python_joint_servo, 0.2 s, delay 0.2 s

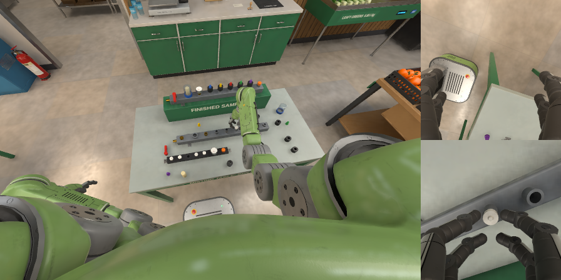R joints 9 22 10 69 135 126 60, 565 -270 892, 0 0 -100, 39 92 0, 25, tips 18 -21 147, 18 21 147, -18 15 145, -18 -14 145. L joints 61 -28 61 81 118 151 -103, 248 491 968, 0 0 -100, 94 33 0, 126, tips 18 74 147, 18 -74 147, -18 -74 147, -18 74 147. Torso joints 814. Base. Head -10 62. Camera 97 -11 1642, 46 -8 -88, -18 -98 0
right.servo_j([0.150, 0.386, 0.176, 1.201, 2.363, 2.204, 1.039])
right.gripper.move(0.025)
right.move_thumb(0.018, -0.021, 0.147)
right.move_index(0.018, 0.021, 0.147)
right.move_middle(-0.018, 0.015, 0.145)
right.move_ring(-0.018, -0.014, 0.145)
left.servo_j([1.059, -0.486, 1.058, 1.415, 2.058, 2.629, -1.804])
left.gripper.move(0.126)
left.move_thumb(0.018, 0.074, 0.147)
left.move_index(0.018, -0.074, 0.147)
left.move_middle(-0.018, -0.074, 0.147)
left.move_ring(-0.018, 0.074, 0.147)
torso.move(0.814)
base.move(0.000, 0.000, 0.000)
head.move(-0.179, 1.079)

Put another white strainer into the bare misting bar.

right.servo_j([0.151, 0.383, 0.184, 1.206, 2.354, 2.219, 1.028])
right.gripper.move(0.029)
right.move_thumb(0.018, -0.023, 0.146)
right.move_index(0.018, 0.022, 0.147)
right.move_middle(-0.018, 0.022, 0.146)
right.move_ring(-0.018, -0.022, 0.147)
head.move(-0.181, 1.078)
